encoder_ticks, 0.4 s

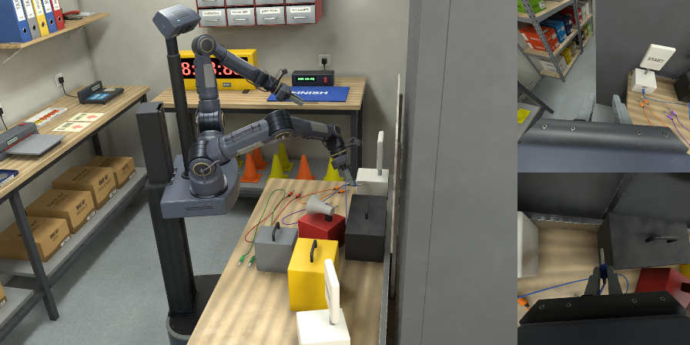R joints 0 65 28 69 96 -71 65, 651 -146 953, 34 -41 -85, -23 -91 34, 12. L joints 85 -5 60 121 72 17 78, 485 342 1148, 82 -7 -57, -9 -100 0, 32. Torso joints 584. Base. Camera 344 -2006 1957, -3 89 -45, 100 0 -8
2046,2785,2370,2839,3137,1236,2790,12,3015,1993,2728,3429,2868,2240,2939,32,584,0,0,2048

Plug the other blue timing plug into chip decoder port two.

2130,2675,2356,3058,3106,1297,2878,0,3015,1993,2729,3429,2867,2238,2940,32,584,0,0,2048
